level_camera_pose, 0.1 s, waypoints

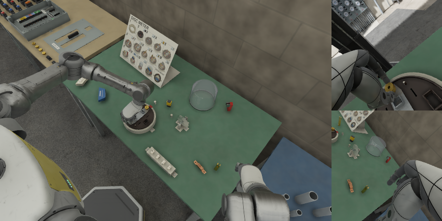R 252 732 169, -1 100 0, 23 0 97, 54, tips 11 2 134, 16 99 135, 7 47 80, -11 43 71. L -189 975 558, -1 100 1, 76 0 65, 9, tips 16 -33 134, 17 -70 135, 7 -48 68, -11 -47 60. Base. Camera 1044, 0 84 54, 100 -1 0
R563683292499600500523500597054t500500500i500500500m500500500r500500500 L453744390499600501576500565009t500500500i500500500m500500500r500500500 B500500500

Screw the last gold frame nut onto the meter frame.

R563683292500600500522500597055r500500499 L453743390500600500557500582009i501501500 B499499500
